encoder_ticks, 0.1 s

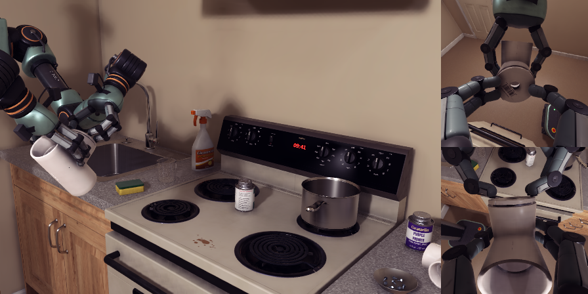R joints 67 -14 40 33 -102 5, 653 47 321, -10 61 -79, 96 26 7, 63, tips 0 -41 145, 12 39 146, -12 39 146. L joints 43 5 86 -126 101 -143, 638 93 350, 25 -75 -61, -96 -28 -6, 40, tips 0 29 130, 12 -28 131, -12 -28 130. Torso joints 900. Camera 1486 -382 584, -65 72 -26, 74 67 1
2813,1888,2500,2428,882,2110,63,0,-41,145,12,39,146,-12,39,146,2537,2099,3024,615,3198,418,40,0,29,130,12,-28,131,-12,-28,130,900

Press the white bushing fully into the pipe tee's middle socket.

2812,1888,2503,2428,880,2111,48,0,-7,135,12,10,140,-12,10,140,2534,2093,3022,608,3194,414,41,0,30,129,12,-28,131,-12,-28,130,900
